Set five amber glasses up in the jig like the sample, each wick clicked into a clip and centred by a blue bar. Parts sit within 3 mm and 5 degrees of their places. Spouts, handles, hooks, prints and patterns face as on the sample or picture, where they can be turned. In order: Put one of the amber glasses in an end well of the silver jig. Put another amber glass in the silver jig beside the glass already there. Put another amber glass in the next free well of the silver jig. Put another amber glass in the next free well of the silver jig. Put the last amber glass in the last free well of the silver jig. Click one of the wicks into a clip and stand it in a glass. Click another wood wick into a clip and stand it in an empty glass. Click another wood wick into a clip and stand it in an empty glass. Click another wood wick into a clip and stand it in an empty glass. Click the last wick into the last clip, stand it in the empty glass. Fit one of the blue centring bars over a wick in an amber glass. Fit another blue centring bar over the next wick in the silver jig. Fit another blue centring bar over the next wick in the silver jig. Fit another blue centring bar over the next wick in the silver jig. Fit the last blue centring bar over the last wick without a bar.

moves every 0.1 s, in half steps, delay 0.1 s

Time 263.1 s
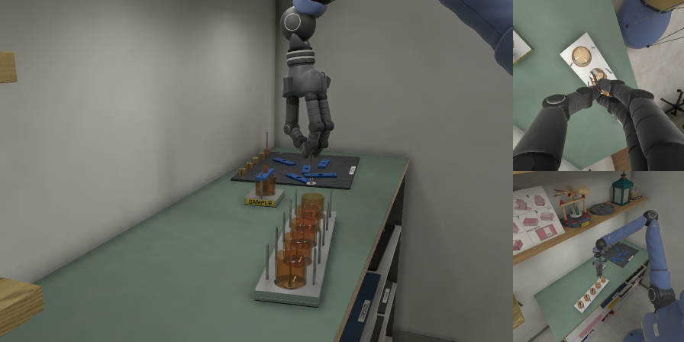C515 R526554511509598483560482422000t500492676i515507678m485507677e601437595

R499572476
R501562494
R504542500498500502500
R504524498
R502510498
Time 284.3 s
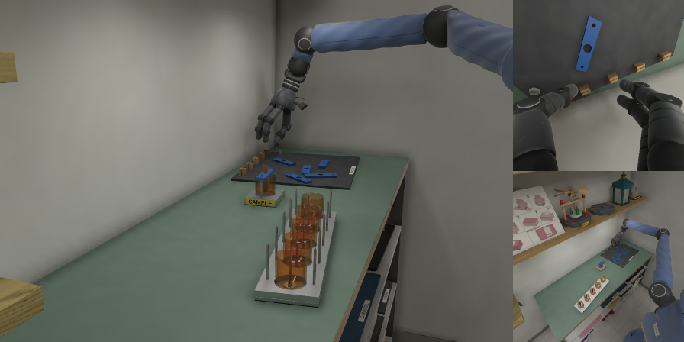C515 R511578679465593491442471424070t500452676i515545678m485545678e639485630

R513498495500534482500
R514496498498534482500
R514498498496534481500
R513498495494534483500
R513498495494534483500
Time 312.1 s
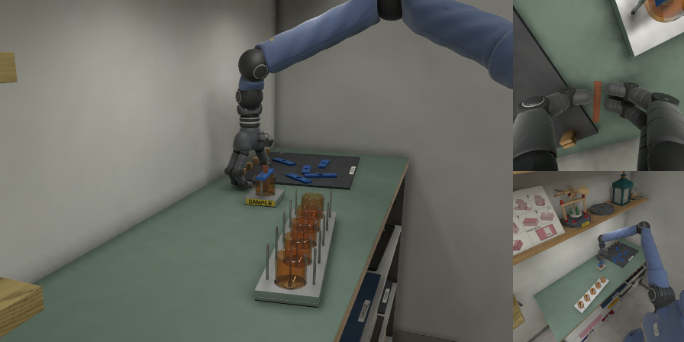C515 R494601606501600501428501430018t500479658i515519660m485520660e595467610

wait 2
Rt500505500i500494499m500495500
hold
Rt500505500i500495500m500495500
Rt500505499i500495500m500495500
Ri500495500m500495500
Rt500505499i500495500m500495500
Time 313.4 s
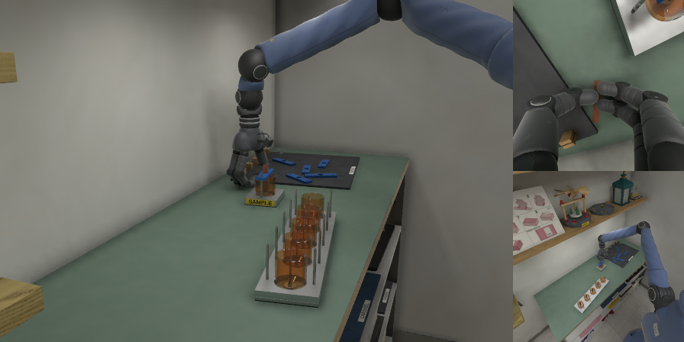C515 R494601606500600500429501430000t500489658i515507660m485507660e595467610

R502490498t500501499i500497499m500497499e496500498
R502484500t500502499m500497499e496500498
R502480500t500502499e500500500
R504478498t500502499e498500500
R504480498e496500498
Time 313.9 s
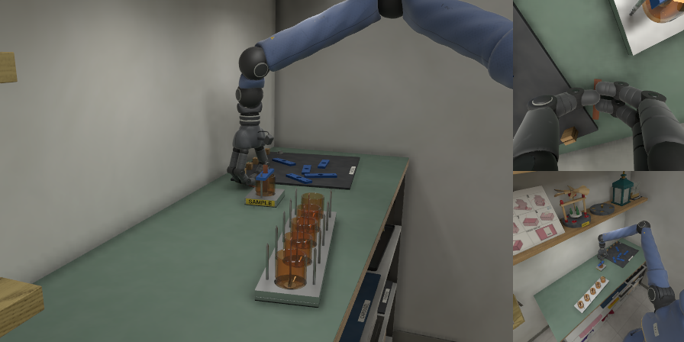C515 R494599606500600500428500430000t500491658i515505659m485505659e595465610

R502480498e496500498
R502480498e496500498
R502482498t500501500i500499500m500499500
R502484498t500500501i500501500m500501500
R502486500t500500501i500500499m500500499
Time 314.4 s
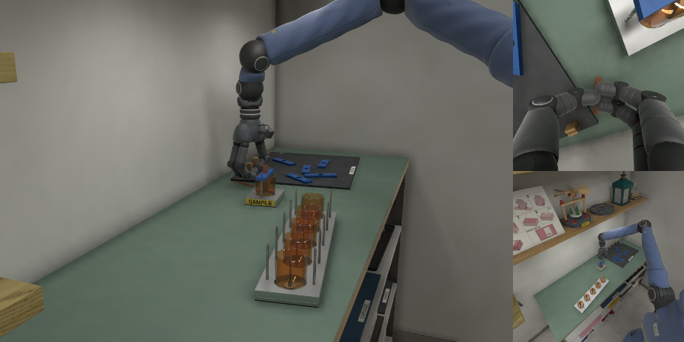C515 R494595606500600500428500430000t500491657i515505659m485505659e596462609

Rt500500499i500500499m500500499
Rt500502498i500498499m500498499
hold
hold
Rt500500501i500500501m500500501
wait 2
Rt500501499i500499499m500499499
Rt500502499
hold
Rt500502499i500499499m500498499
R502500498t500500499i500500499m500500499
R502506498t500495500i500506500m500506500
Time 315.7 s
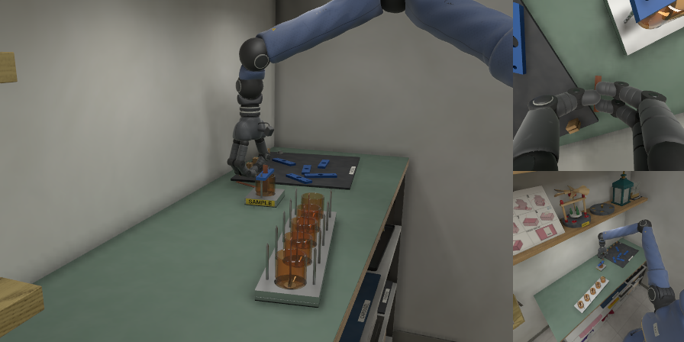C515 R494594606500600500428500430000t500491658i515505659m485505659e597462609

R502510498t500489502i500510500m500510500
R502512500t500489501i500513501m500513501
R502514500
R502514498
R502514498
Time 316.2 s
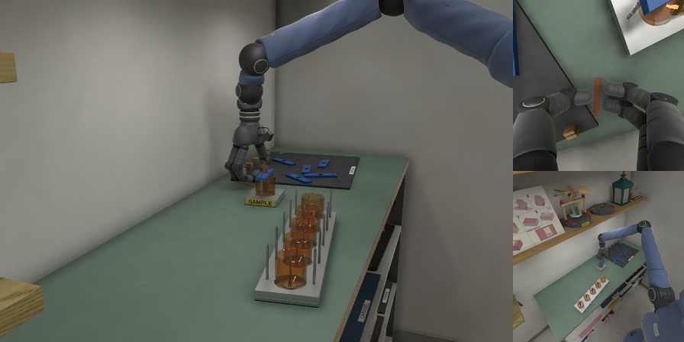C515 R494598606500600500428500430016t500480658i515518660m485518660e596464609

R504512498
R504508498
R502506498
R502506500
R502506500
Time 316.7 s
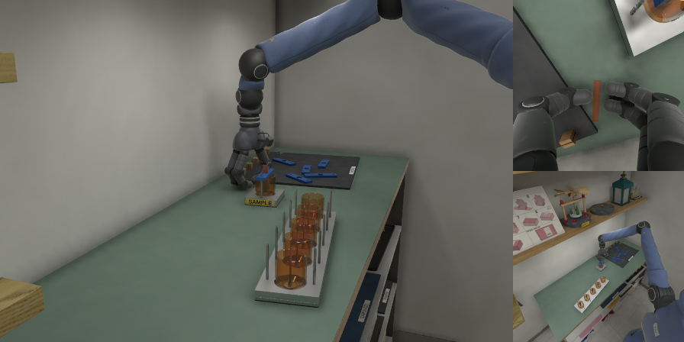C515 R494601606500600500428500430017t500479658i515519660m485519660e595466610

hold
hold
Rt500499501
R502504500
hold
Rt500499502
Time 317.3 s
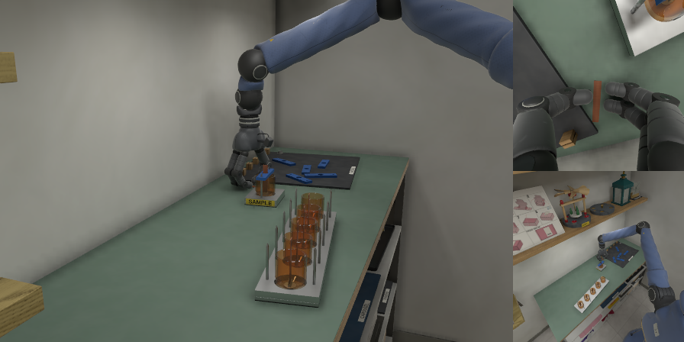C515 R494601606501600501428501430017t500480658i515519660m485519660e594466610

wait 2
R504500496
R509496495
R513496489
R516498486
R513500487t500499501
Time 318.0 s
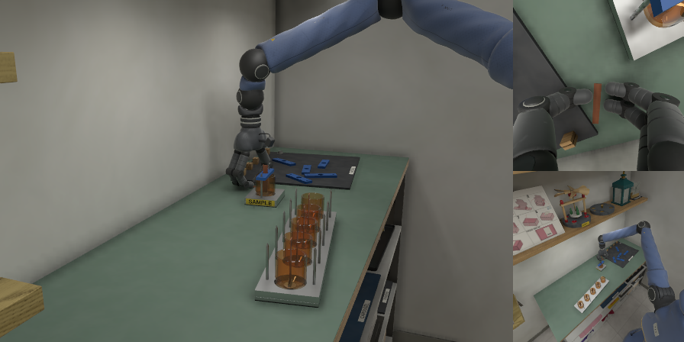C515 R495601604501600501429501430018t500479659i515519660m485519660e595466610

R507502493
R501502492
R497502492
R495502489
R493502489
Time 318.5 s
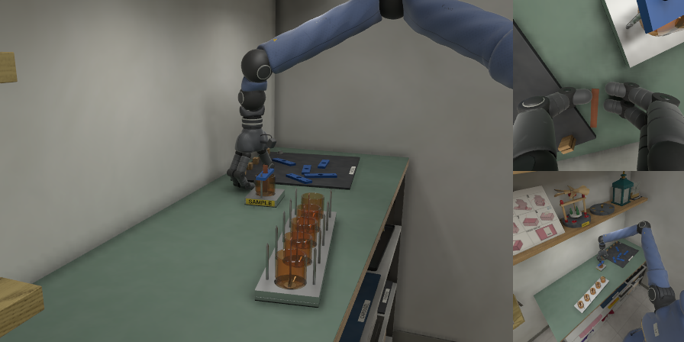C515 R496601603500600501428501430018t500478659i515519660m485519660e596466610

R493500489
R493498489t500500501
R497494494t500501500
R500490500500504502500
R499488508500512502500
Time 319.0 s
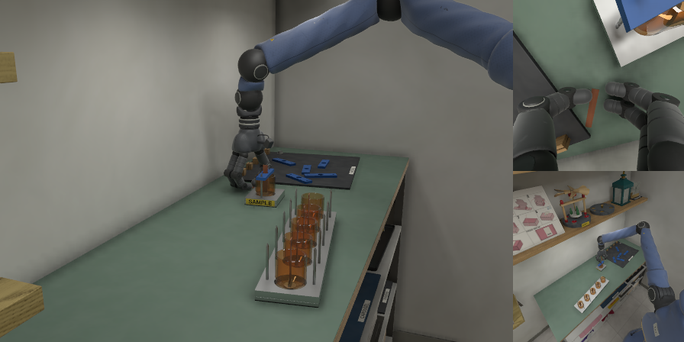C515 R494601601500600500428501430018t500478659i515519660m485519660e594467610

R497488514500518500500
R496490516500518500500
R497494514500516500500
R499494508500510500500
hold
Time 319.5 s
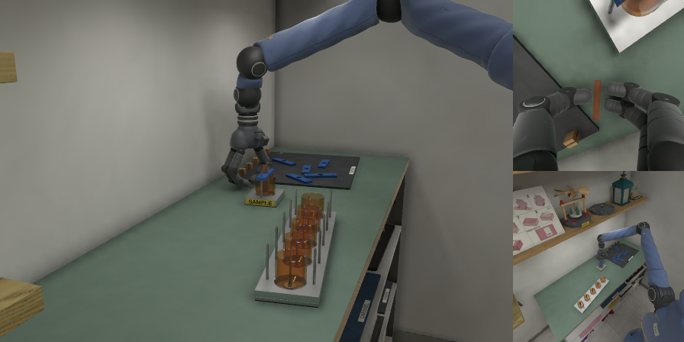C515 R493600604500600500419500441017t500479659i515519660m485519660e595468611

hold
hold
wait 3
R502500498500498500500
R500504498
R500506498500498502500
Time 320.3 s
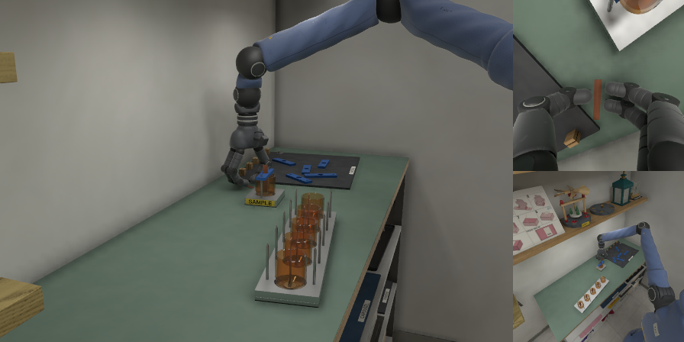C515 R492600604500600500419500441017t500479659i515519660m485519660e594468611

R502504498
R504502498
R504502498
R502502498
hold
hold
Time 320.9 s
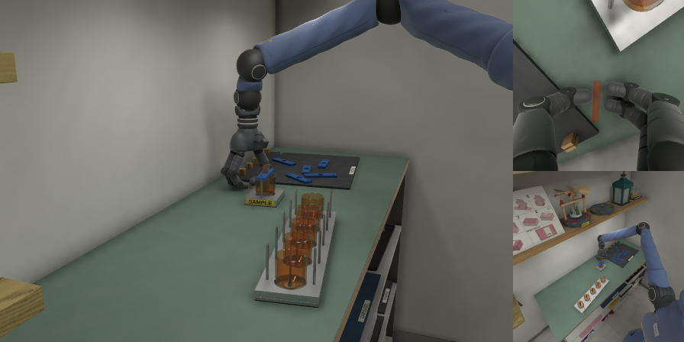C515 R492602604500600500419500441017t500479659i515519660m485519660e594469611

Rt500505500i500495500m500495500
hold
Rm500495500
Rt500503500i500495500m500495500
Rt500503500m500496500
Rt500503500i500496500m500496500
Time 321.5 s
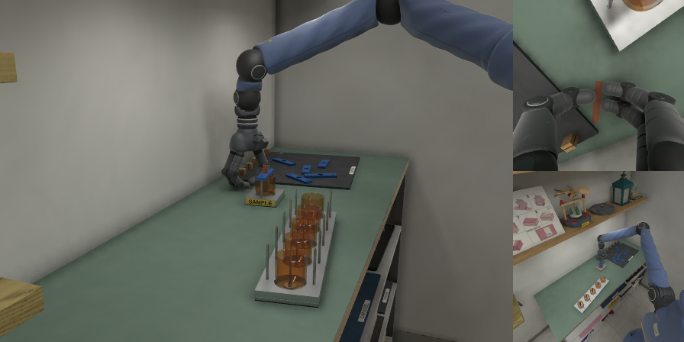C515 R492602604500600500419500441007t500484658i515514660m485513660e594469611

Rt500499500i500500499m500499500
Rt500501499i500499499m500498499
Rt500502498i500498498m500498498
Ri500498499
Rt500503498i500497499m500497499
hold
R504496500
R504492500
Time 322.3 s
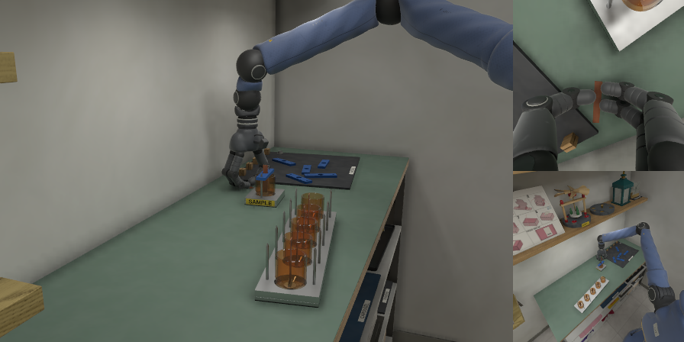C515 R492602604499600500419500441005t500484658i515513659m485513660e594469611

R504486500
R504480498
R502478498
R502480498
R502482498
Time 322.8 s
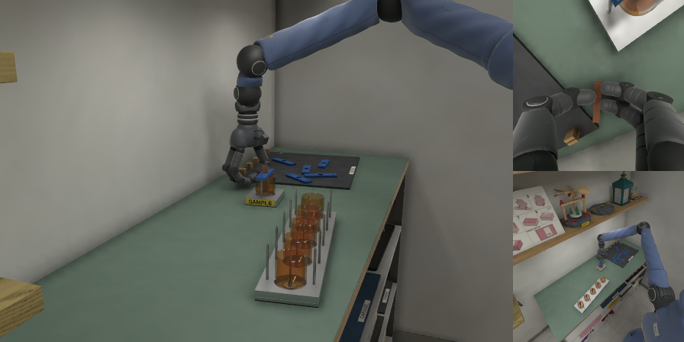C515 R492598604499600500419500441005t500484658i515512660m485512660e595468611

R502480498
R502480500
R502482500
R502486498
hold
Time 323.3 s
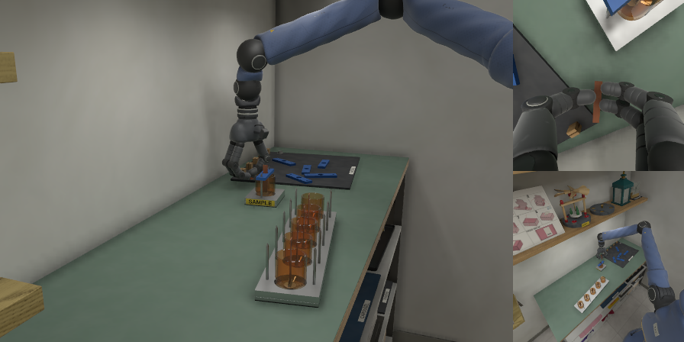C515 R492594604499600500419500441005t500484658i515512660m485512660e596466610

hold
hold
hold
R504496500
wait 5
Re491508493
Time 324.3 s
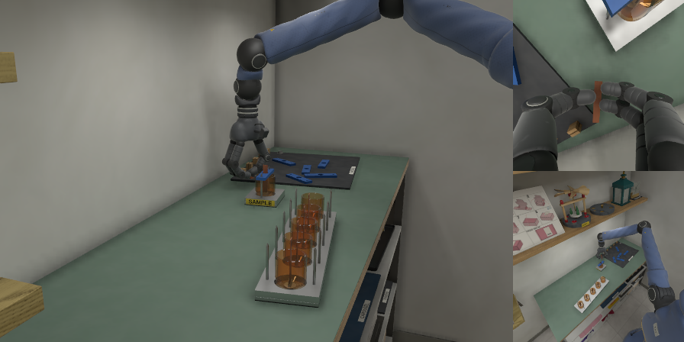C515 R492594604500600500419500441005t500484658i515512660m485512660e596465610

R502494498e493514491
R502494498e497522494
Re498524496
Re499526494
Re499528492
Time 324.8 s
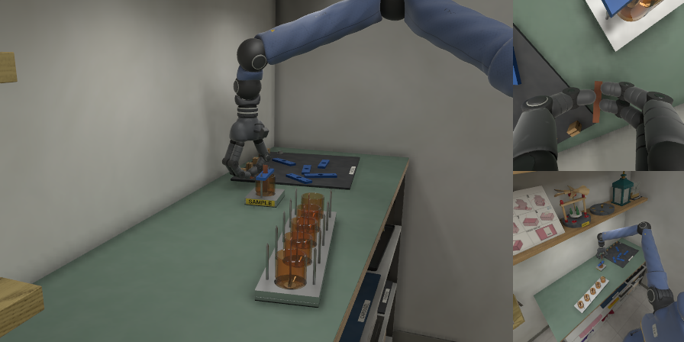C515 R492594604500600500419500441005t500484658i515512660m485512660e597467609

Re497528492
Re497528492
Re497528492
Re497528492
Re495524493
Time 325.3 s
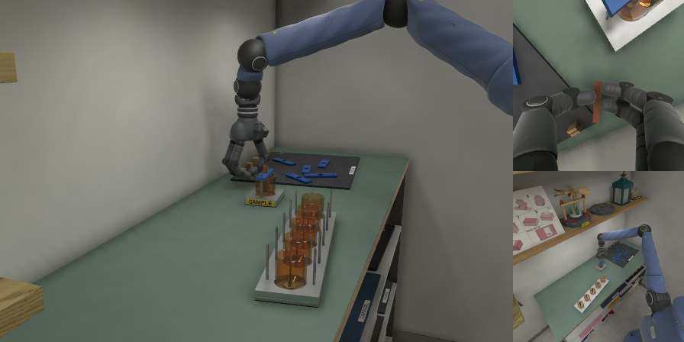C515 R492594604499600500419500441005t500484658i515512660m485512660e599472606

R502498498e493524493
Re492520495
R504498498e492518497
Re492514499
hold
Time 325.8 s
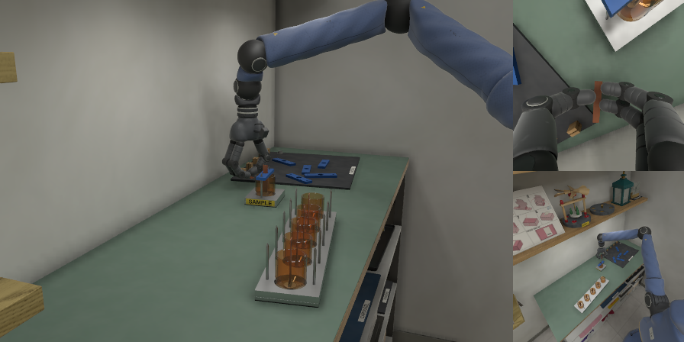C515 R492594604500600500419500441005t500484658i515512660m485512660e600476605

R502498500
hold
Rt500503500m500496498
hold
R502494498
R502484498
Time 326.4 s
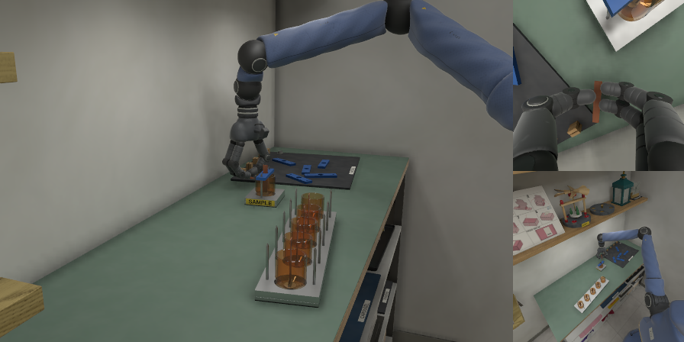C515 R492594604500600500419500441005t500484659i515512660m485512660e601476605

R502466498t500504497i500497499
R502442500
R502420500500500498500e495456469
R502402500e494428445
R502398500e496430445
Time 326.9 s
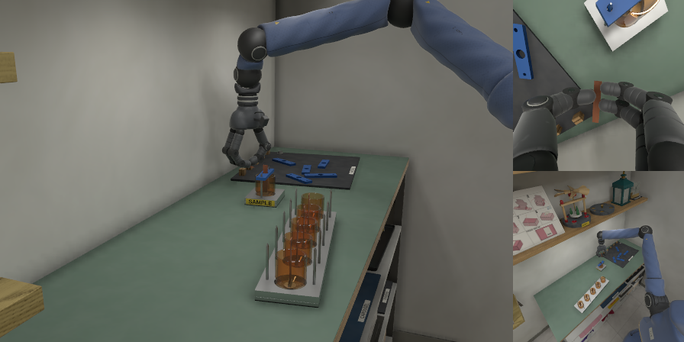C515 R492583604500600500419500441005t500484659i515512660m485512660e602470602

R506410505e500454462
R507430513498496500500e497470474
R510458521494484497500
R513476526494472495500
R515486530493466493500
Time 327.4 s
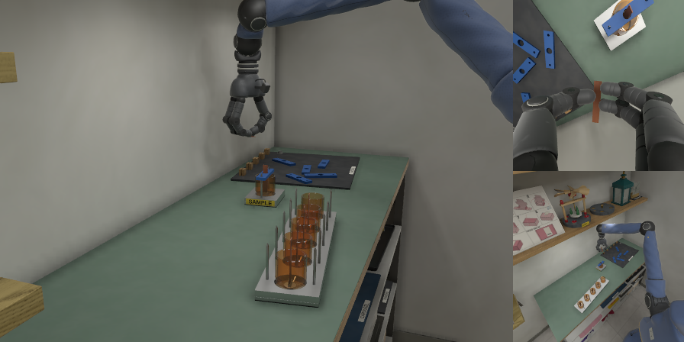C515 R493563607501600499423500437005t500484659i515512660m485512660e603455591

R516490534493464491500
R518496536495462491500
R520496538495462491500
R520496540495464491500e457504473
R520498538497464492500e453506473
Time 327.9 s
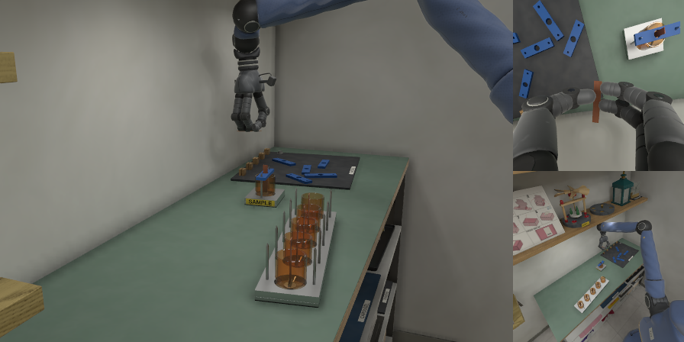C515 R497561616510599494449500414005t500484659i515512660m485512660e597451583

R520498538497464492500e450502462
R518496538497464492500
R520496538499462490500
R520498538499462490500
R518498536499464490500
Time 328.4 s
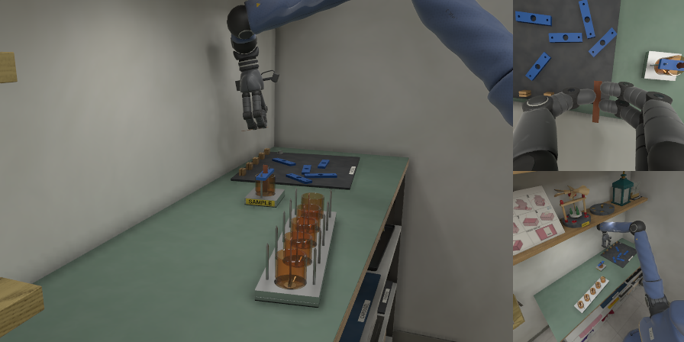C515 R502561627520598496481500402005t500484659i515512660m485512660e586450573

R520496538501464492500
R520496538501462492500
R522496537501462490500t500505497i500498500m500497499
R520498536503462490500
R520498538503464490500
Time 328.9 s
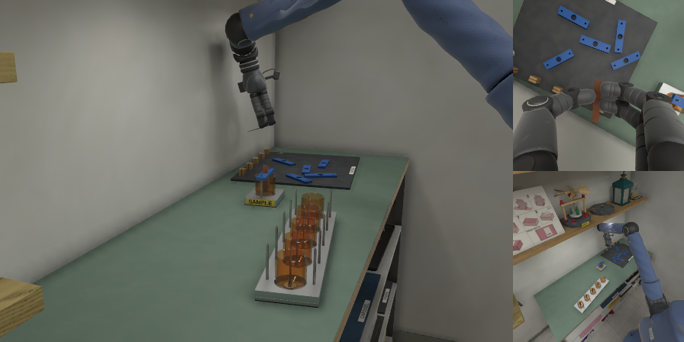C515 R507561638529596504516499401005t500484659i515512660m485512660e576449562

R520496538505464490500
R520496536505462492500
R520498534505462492500
R520498536505464492500
R520496536507462493500
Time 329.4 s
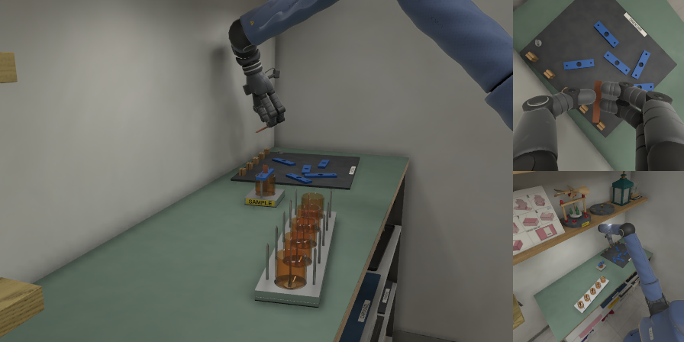C515 R511562647533593516545499411005t500485659i515512661m485512661e572448556

R520496536507462493500
R524496537507462493500
R522498537509464495500
R522498537509464495500
R522496535509462495500
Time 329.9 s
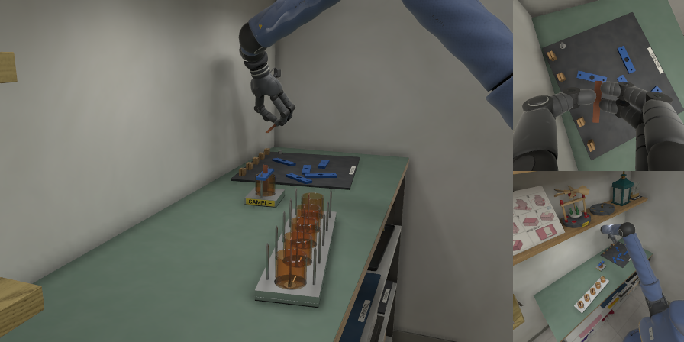C515 R517562659531589534575499434005t500485659i515512661m485512661e573445552

R522496537508462497500e519490508
R522496537510462497500e535488530
R524498539510462497500i500497498e549490548
R524498537510462497500e558492557
R522498535510464497500e566496563
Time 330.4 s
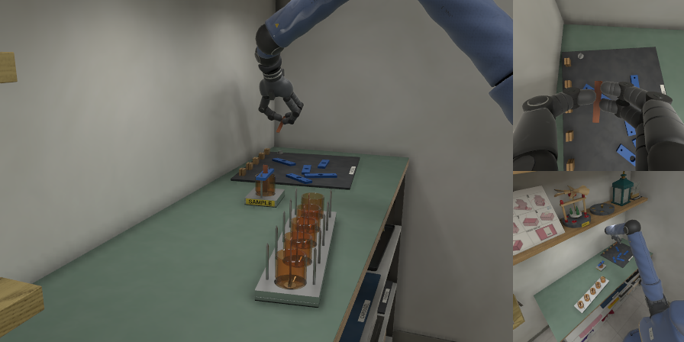C515 R522562670520584550593499464005t500485659i515512661m485512661e582439555

R522498537510462499500e575498570
R524498537510462499500e581502573
R524498537510464499500e581506569
R522498537510464501500e569504552
R522498537510462501500
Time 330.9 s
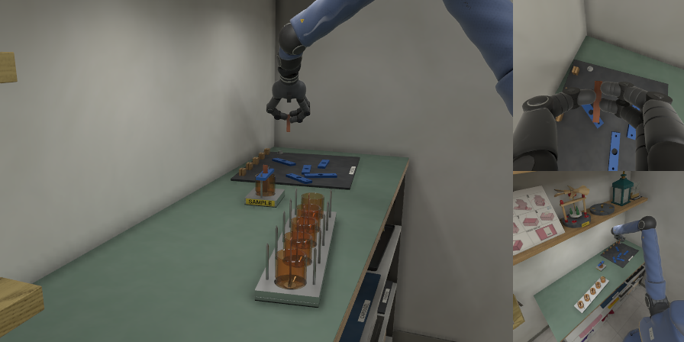C515 R527562681502579561600499498005t500485659i515512661m485512661e605437571

R524496537510462503500
R522498539510462503500
R518502538510464505500
R514506536512464505500
R509508531517470510500
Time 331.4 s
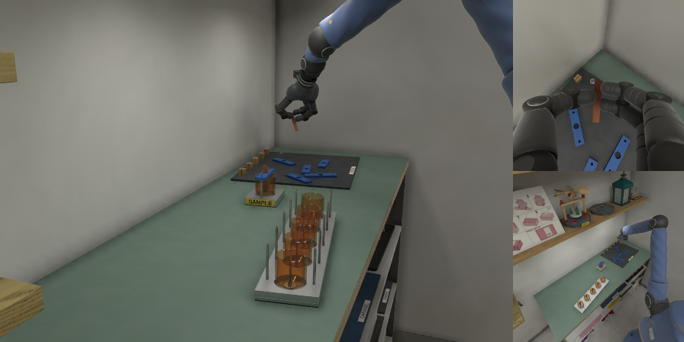C515 R531562691479573565595499532005t500485659i515512661m485512661e622435578

R501510524525478513500
R496512520531484515500
R492514519532486520500
R490518521532488522500
R488520521532488522500
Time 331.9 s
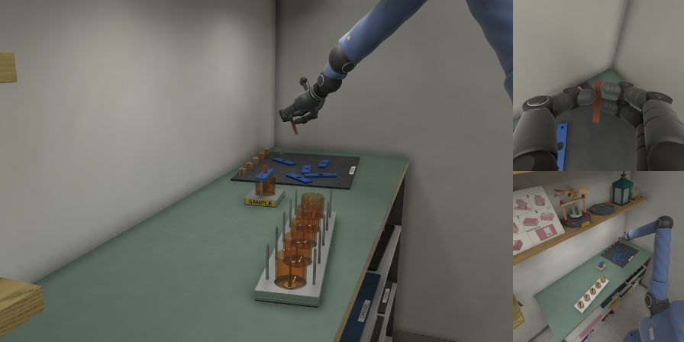C515 R530565699458554573586499550005t500485659i515512661m485512661e629439585

R484520518532488522500
R484518518532488522500e461560546
R484520520532488522500e437564540
R484522520532486524500e427574540
R484522518529486525500e419588544
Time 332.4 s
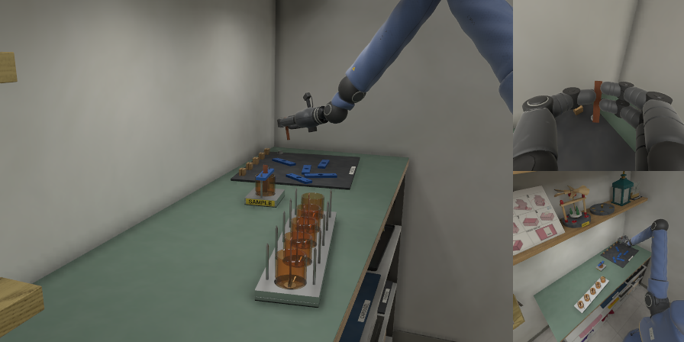C515 R526570704443523579581499559005t500485659i515512661m485512661e623451596

R490524515526488523500e420590538
R495526512517492514500
R495528506
R498522502
R500518498502500502500
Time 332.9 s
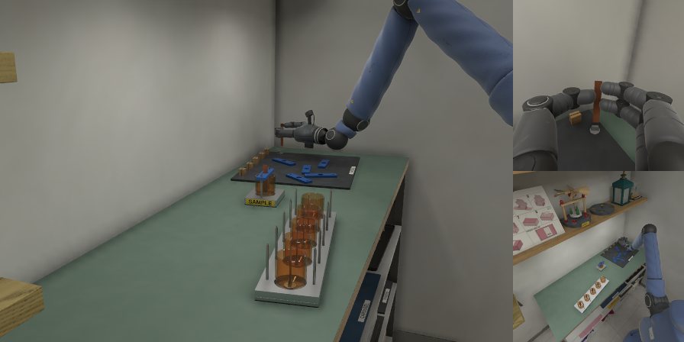C515 R523577708435501576576499565005t500485659i515512661m485512661e608467602

R502508498
hold
hold
hold
hold
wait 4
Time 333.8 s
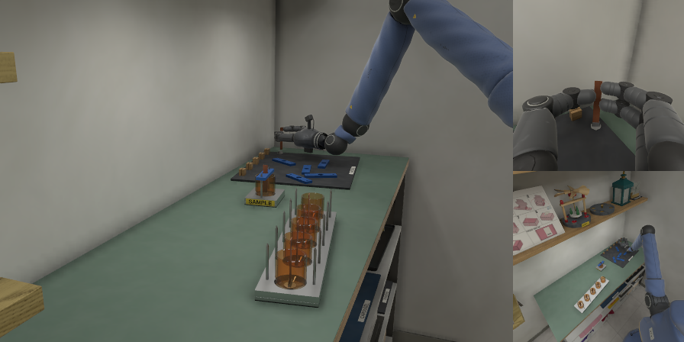C515 R523580708435500576576499565005t500485659i515512661m485512661e606470603

R500496500
hold
R500496498
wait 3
R504496498
hold
hold
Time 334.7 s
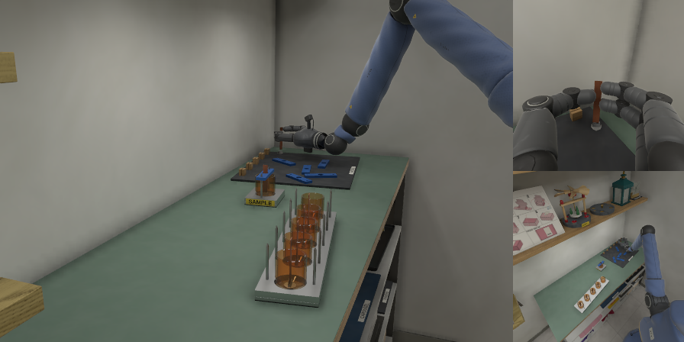C515 R522580708435500576576499565005t500485659i515512661m485512661e606470603

hold
R500500502
R500502504500498500500
R499502506
R499500506500498500500
R500502504500498500500
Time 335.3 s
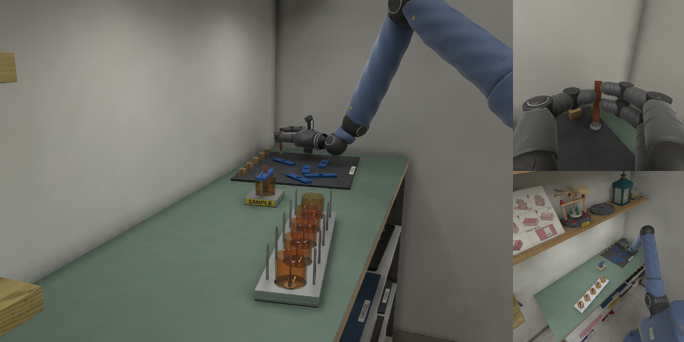C515 R522580709434500575575499566005t500485659i515512661m485512661e605471604

R500504502500498500500
R500506500
R502506500
R502506498
R502504498
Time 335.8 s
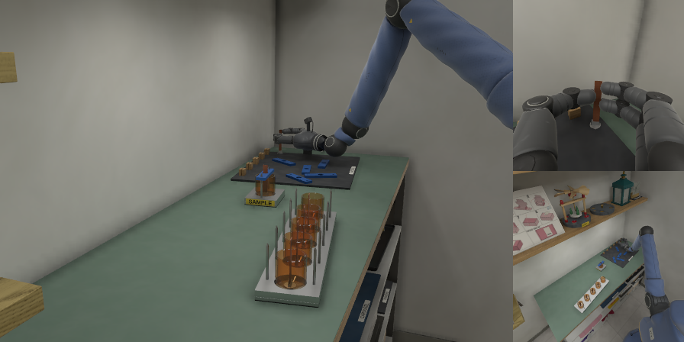C515 R522582710433500574574499567005t500485659i515512661m485512661e604473604

R502502498
hold
hold
hold
hold
R504498496
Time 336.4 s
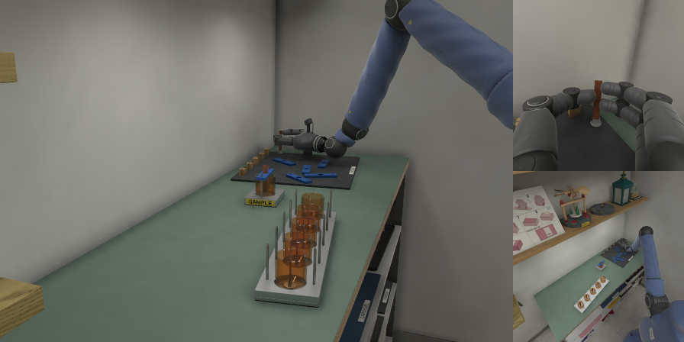C515 R522583710433500574574499567005t500485659i515512661m485512661e603474605

R507494493
R511494487
R516494484
R518496484
R518496484
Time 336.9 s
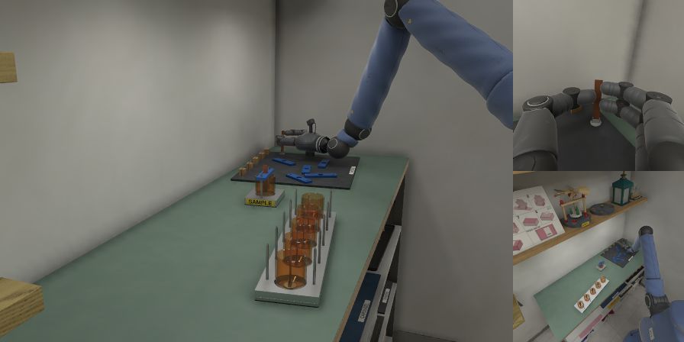C515 R524583707433500574574499567005t500485659i515512660m485512661e603472604

R516496484
R516496484
R518496484e498508504
R518498482e497508506
R516496482
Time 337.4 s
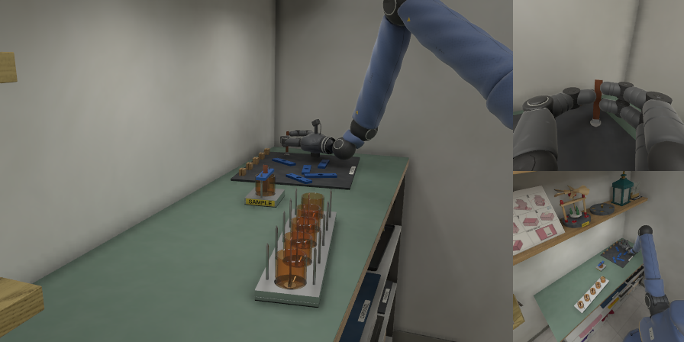C515 R528583703433500574574499567005t500485659i515512660m485512661e601471602

R516496484
R516498484
R516498484
R514496485
R509498491
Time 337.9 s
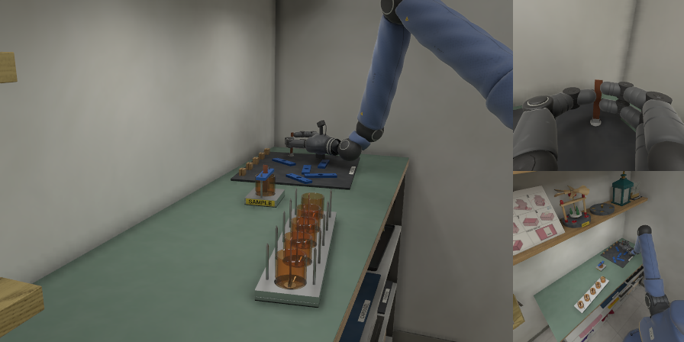C515 R532583699433500574574499567005t500485659i515512660m485512661e599469600

R507498495
hold
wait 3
Rt500502499i500498499m500498499
Rt500499500i500499500m500499500
Rt500498500i500502500m500502500
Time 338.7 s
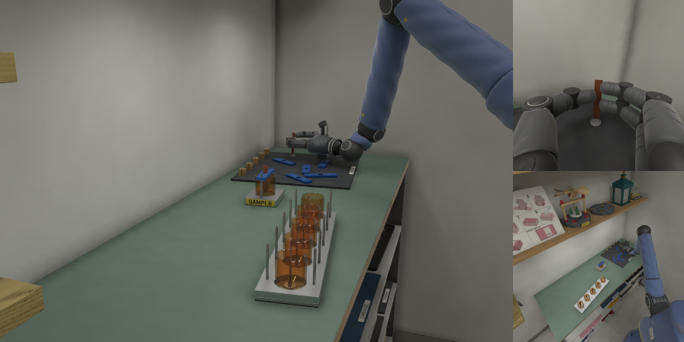C515 R533583698433500574574499567005t500485659i515512660m485512661e598470600

Rt500497500i500504500m500503500
Rt500495500i500507500m500507500
Rt500495500i500508500m500507500
hold
Ri500503500
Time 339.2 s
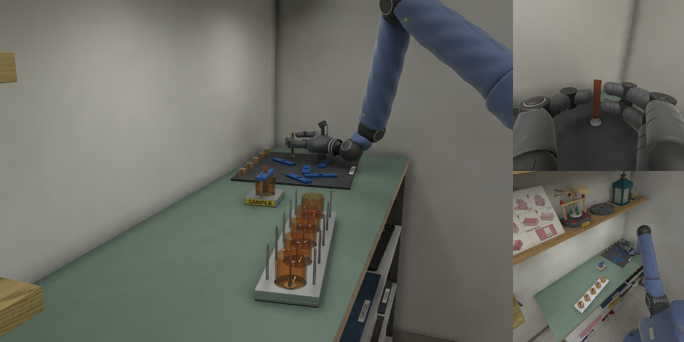C515 R533583698433500574574499567016t500480659i515518660m485518660e598470600

hold
hold
hold
hold
hold
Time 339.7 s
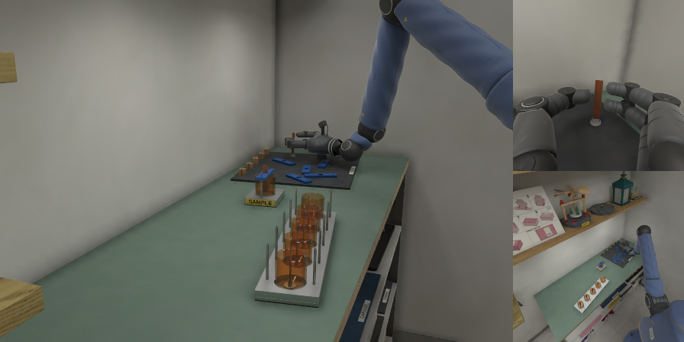C515 R533583698433500574574499567020t500478659i515521660m485520661e598470600

hold
hold
R502488498494496495500
R502478498487494489500
R506466497482492482500
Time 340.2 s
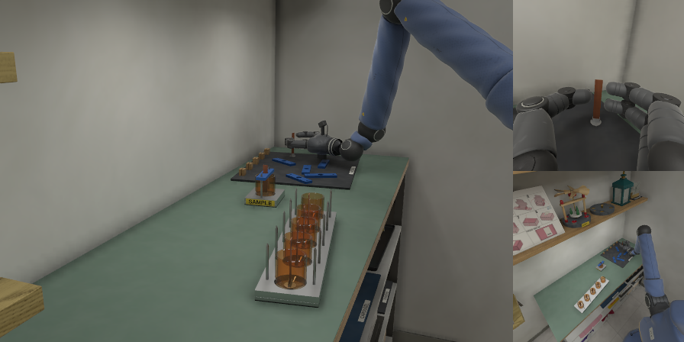C515 R533583698432502574574499568020t500478659i515521660m485520661e599468599

R509462495476490477500
R506460497475488473500
R506462497475488473500e513442451
R506462497475488473500
R506462497475488473500
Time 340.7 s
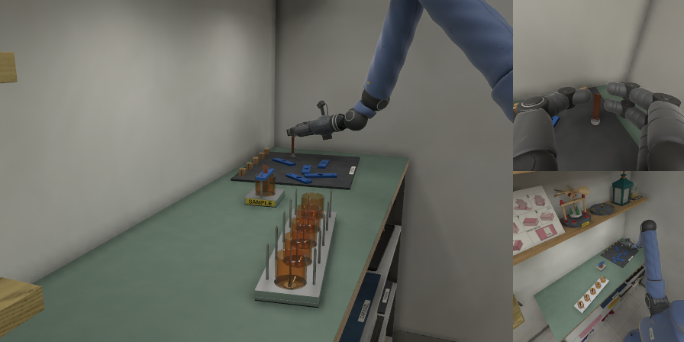C515 R534575697429529564567499575020t500478659i515521660m485520661e605450587

R506460497477488471500
R507462493477490471500
R509462493479490472500
R509464493479488470500
R511472493479492470500
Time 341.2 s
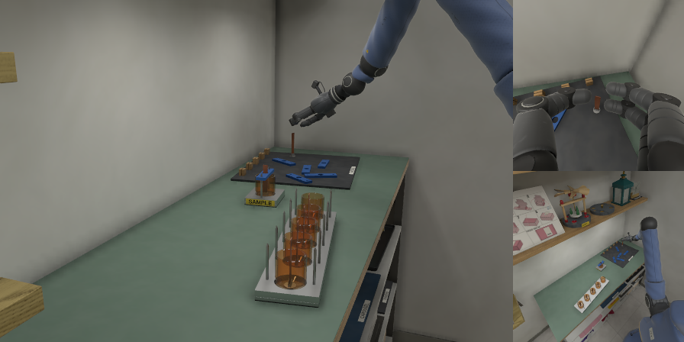C515 R535567696435559548559499581020t500478659i515521660m485520661e604439574

R513478493479500470500
R515486492479506472500
R515488492479510472500
R515490494479510472500
R515490496477510471500
